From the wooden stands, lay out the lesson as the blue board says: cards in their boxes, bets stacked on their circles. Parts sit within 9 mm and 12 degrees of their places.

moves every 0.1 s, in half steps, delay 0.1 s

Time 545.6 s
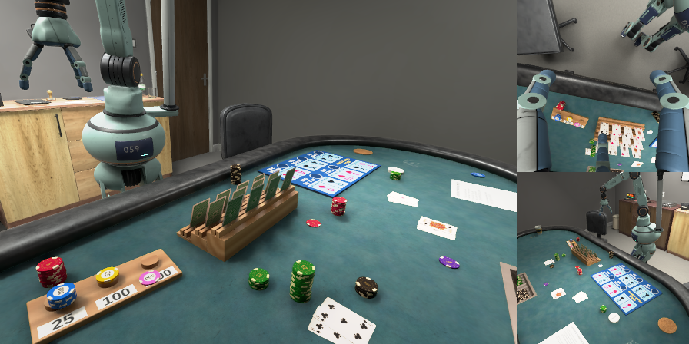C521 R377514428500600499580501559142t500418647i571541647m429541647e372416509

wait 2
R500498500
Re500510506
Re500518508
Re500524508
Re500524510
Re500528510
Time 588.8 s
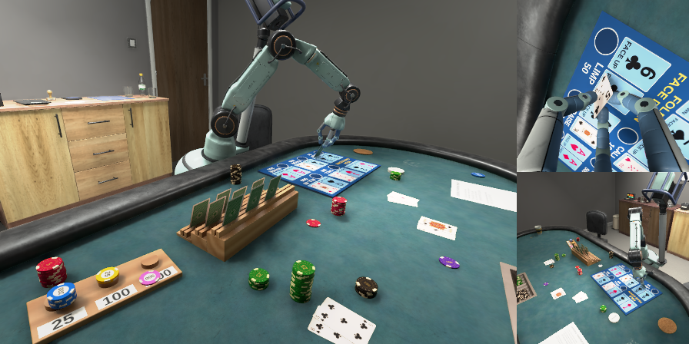C521 R583577555475594522571533438025t500478646i517510646m483510646e523477532

R522530480504500506500
R524534480504500504500
R520534482
R516534486
R512528490
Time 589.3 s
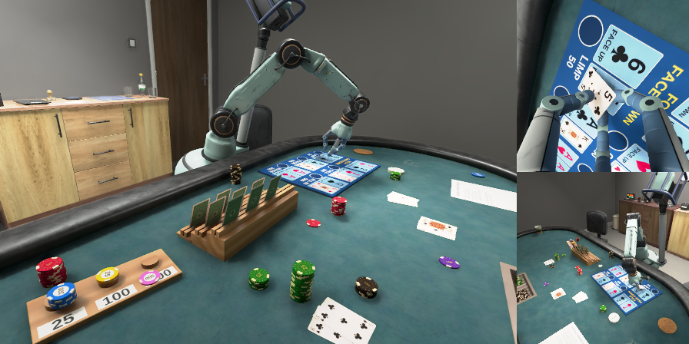C521 R589586550471593525570538439029t500477646i520511646m481511647e532485530

R510522490
R512512490
R514504488
R516498486
R516496486
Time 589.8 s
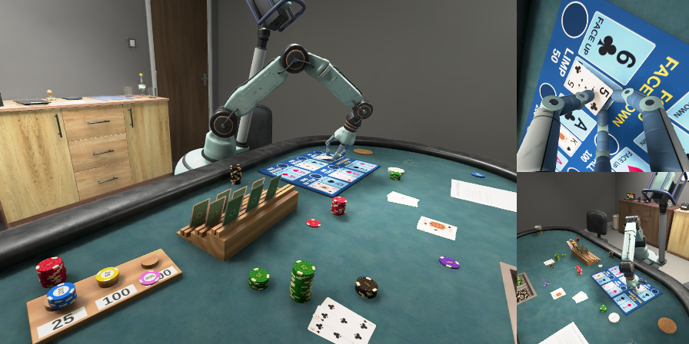C521 R592589547472593525570538439029t500477646i520511646m481511647e535488529

R510496490
hold
hold
hold
R490492486t500501499i498499499m503498499
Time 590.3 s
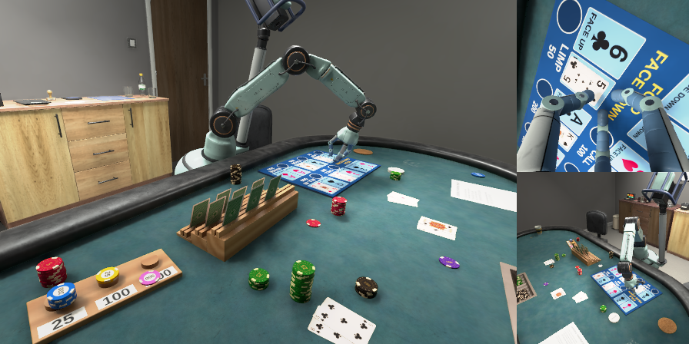C521 R594589545472593525570538439029t500477646i520511646m481511647e535489528

R476484466498500498500t500502499i497498499m504498498
R460478442496500496500t500501500i499499500m502499499
R449476426496498494500t500501500i498499499m502499499
R443476418496498494500t500501500i499499500
R441476416494498496500
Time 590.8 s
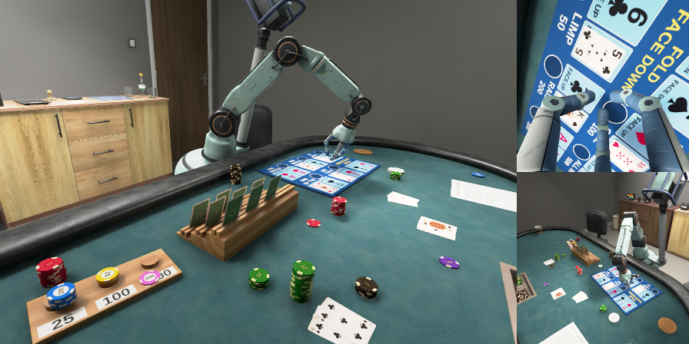C521 R585584531475594523571534439024t500479646i518510645m484510645e527482524

R441476416494498496500t500501500
R441478414494498494500t500500501m499500501
R441478416496498494500t500501500i499499500m501499500
R441480416496498496500t500499501i501501501m498501502
R443480416494498496500t500502500i498499500m502499500
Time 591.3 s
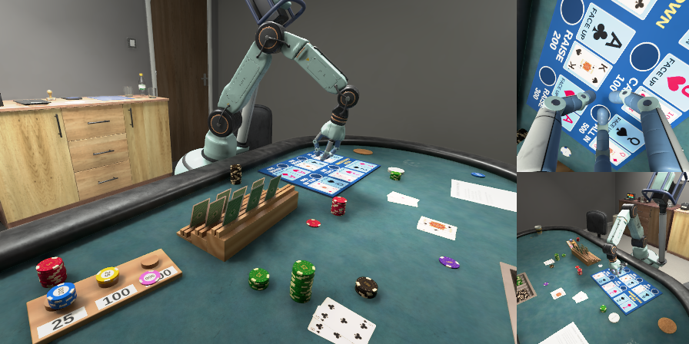C521 R566577505481596518574526438023t500479646i517509646m484509646e509471518

R443480416494498496500t500499501i501501501m499501501
R441480416494498496500t500501500
R443480416494498496500
R443480414494498496500
R443482416494500496500
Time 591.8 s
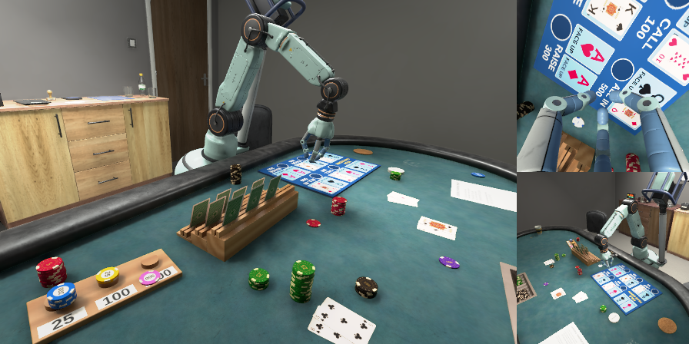C521 R550572482485598513576520439024t500480647i517510647m483510646e498466517

R441482416494500494500
R441482416494498494500
R443482416494498496500
R443482414494498496500
R443484414494498496500
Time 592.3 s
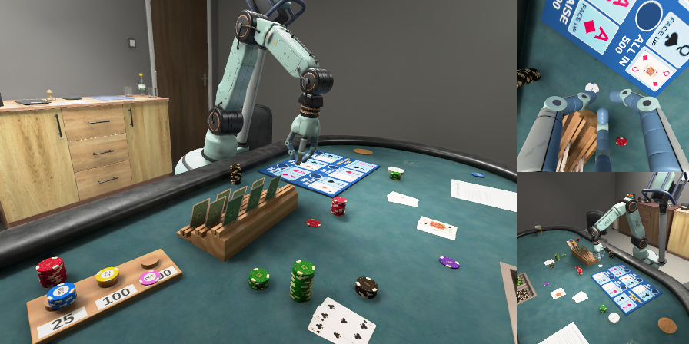C521 R534567458491599509578513439024t500480647i518510647m483510647e493465515

R443484414494498496500
R441484414494498496500
R441486414494498496500
R441486414494498494500
R443486414494498494500
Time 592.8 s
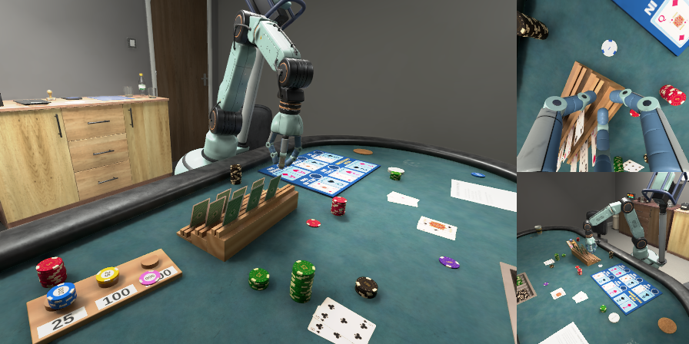C521 R517562435496600505579506440024t500480647i518510647m483510647e491467508

R443488414494498496500
R447492418494498496500
R458498438
R470502458496500498500
R486504480
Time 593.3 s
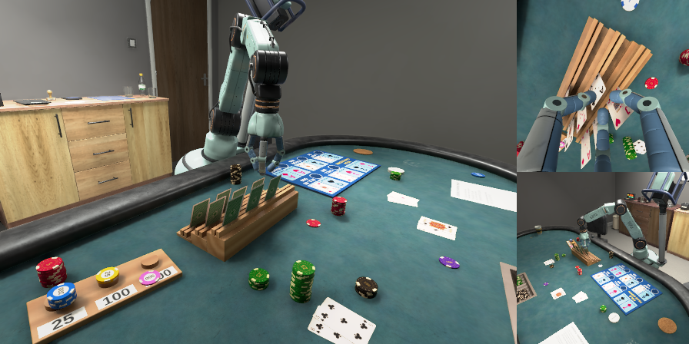C521 R504561416500600501580501440024t500480647i518510647m483510647e489471497

R496502494
hold
hold
hold
R500510500
R500520498498498500500t500505500i496498500m504497500
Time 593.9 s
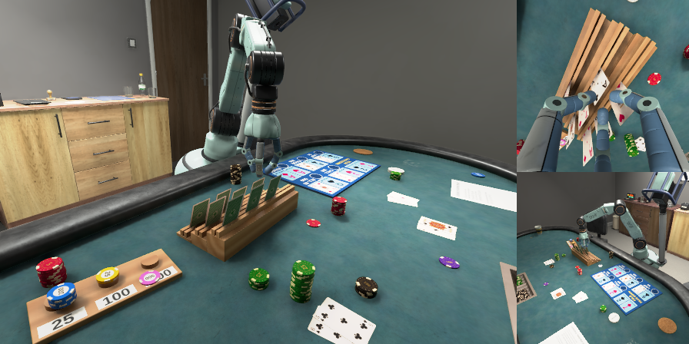C521 R504562415500600500580500440024t500480647i518510647m483510647e489472496

R500528498
R500530500t500505500i495497500m504497500
R498524502t500505500i495497500m505498500
R494514504t500505500i495497500m505498500
R490504506t500505500i495497500m505498500
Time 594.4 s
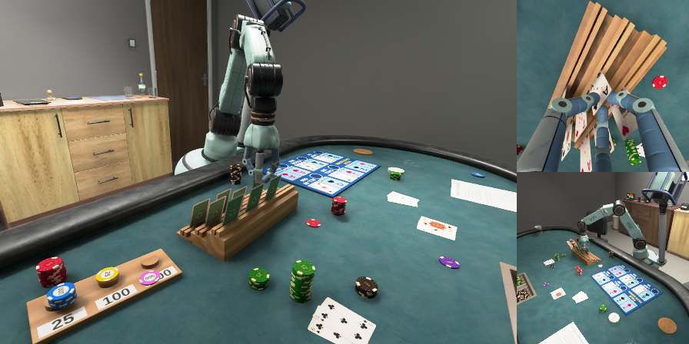C521 R503568415500600499581500441009t500488647i511507647m489507647e490473495

R488500508t500505500i495497500m505497500
R488498510t500505500i495497500m505497500
R488494508t500500499i495497500m505497500
R494480506t500503498i496497497m504497497
R502462508
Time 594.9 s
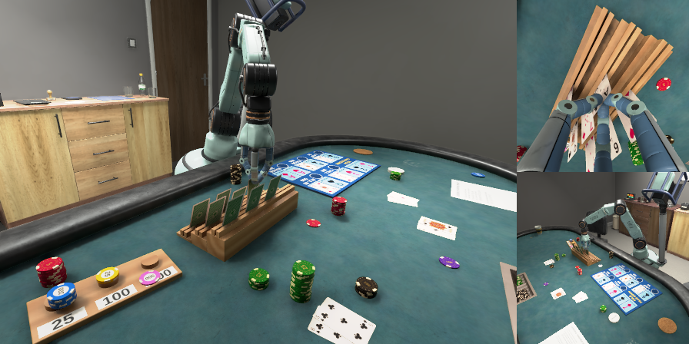C521 R500566417500600499581500441001t500490647i507504648m493504648e489471498

R516450530502502502500t500506499i495497497m504497497
R530448556504502504500
R541460578504502504500
R545476588506502504500t500504498
R547488592506502506500
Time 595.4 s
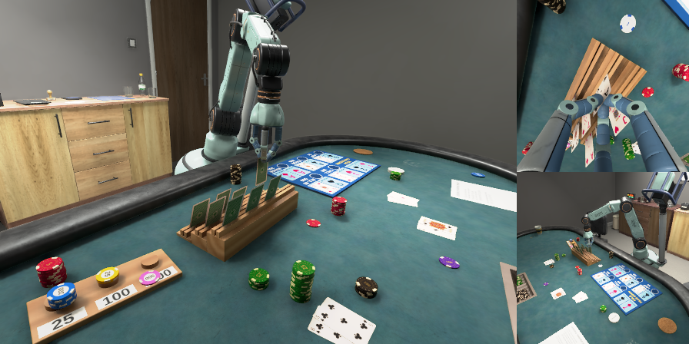C521 R509555433497600502580504440000t500492648i506505647m493505647e488465512

R551496594506502506500
R551500594506502504500
R549504592506502504500
R549506592506502504500
R549508594506502504500
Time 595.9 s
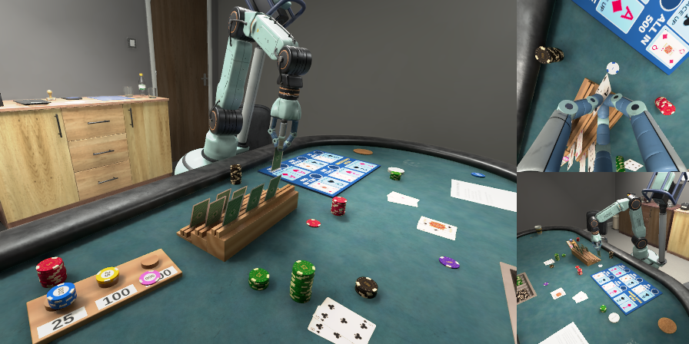C521 R523555459492599506578510439000t500492647i506505647m493505647e485461525

R549512592506502504500
R549514592506502504500
R549514594506502504500
R549516594506502504500
R551518592506502504500
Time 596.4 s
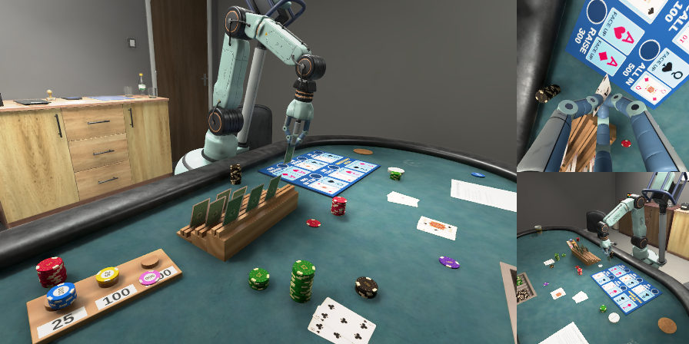C521 R536559485487599510577516438000t500492647i506505647m493505647e482460528

R551518592506502504500
R549518592506502504500
R551520594506502504500
R551522592506504504500
R551524592506504504500
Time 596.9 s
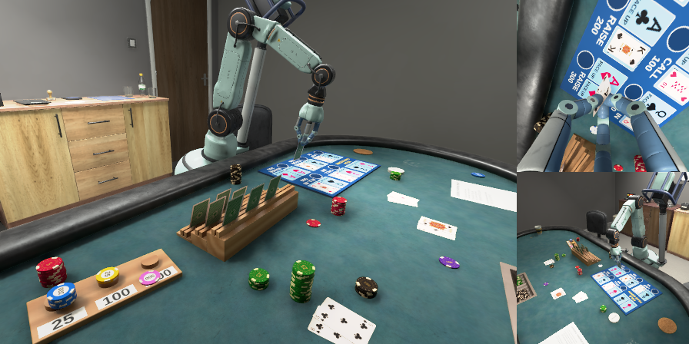C521 R550564510483598513574522437000t500492647i506505647m493505647e487462526

R551526594506502504500m505497497
R549526590506502504500
R551528592506502504500
R547530586506502504500
R538526568
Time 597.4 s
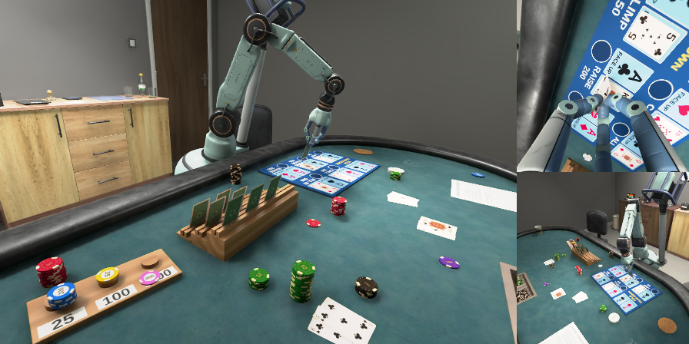C521 R563571535478596517572528437000t500492647i506505647m494505647e502466526

R526522546504502502500
R514514522
hold
hold
R500500500
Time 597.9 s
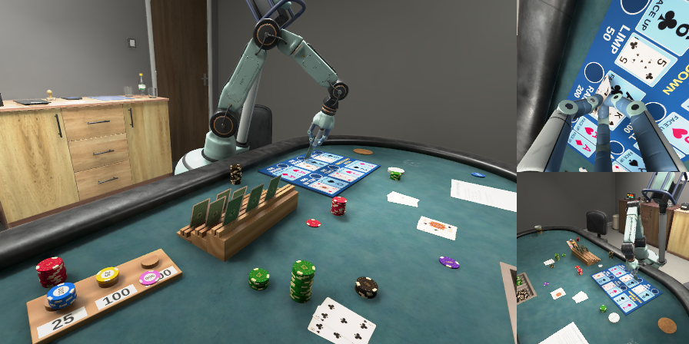C521 R567574541478596519571529436000t500492647i506505647m494505647e506468527

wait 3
R502498500
R504498498500500498500t500503499i497497498m503497498
R504502498t500501499i499499499m501499499
R502506500t500499500i501501500m499501500
Rt500497500i503502500m497502500
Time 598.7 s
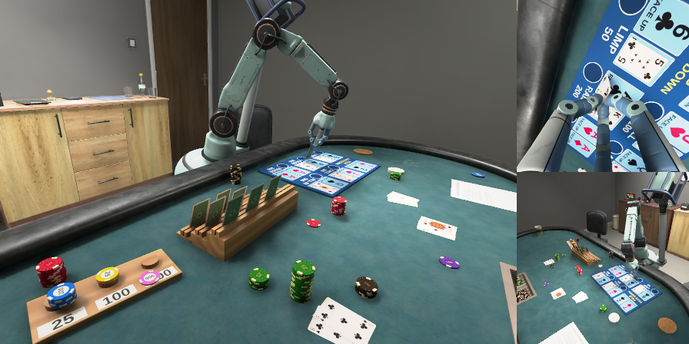C521 R567574541479596519572529436001t500491647i507505648m493505647e507468527

R502502498t500495500i505502500m496503500
R508510492504500504500t500484499i513507499m487507499
R514518488506500506500t500487499i511506499m489505499
R520524484506500506500t500492500m491504500
R522524480506500506500t500499500
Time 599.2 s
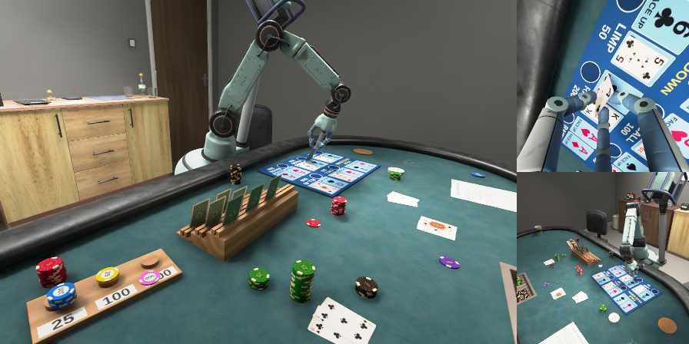C521 R570577539476595522571533437027t500477647i518511646m482511646e512471526

R522528480504500506500
R522532480502500504500i501500500
R520536482
R518534486
R512528488
